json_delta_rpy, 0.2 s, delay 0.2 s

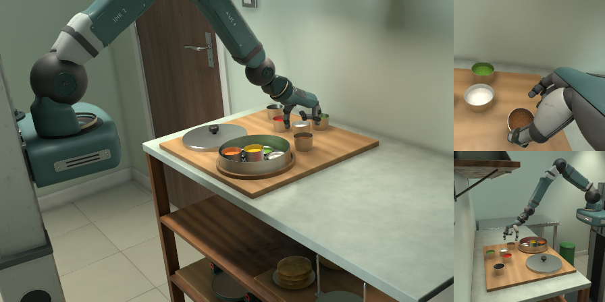R 687 65 96, 16 35 -92, 91 -40 0, 45, tips 15 5 124, 15 88 126, 6 43 74. Camera -67 -1126 606, 37 85 -38, 90 -43 -10

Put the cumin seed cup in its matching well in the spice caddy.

{"arm": {"position": {"x": 0.1, "y": -0.6, "z": -14.7}, "grip": 0.28, "thumb": {"thumb_x": 0.0, "thumb_y": 4.6, "thumb_z": 0.0}, "index": {"index_x": 0.0, "index_y": -6.1, "index_z": 0.0}}}
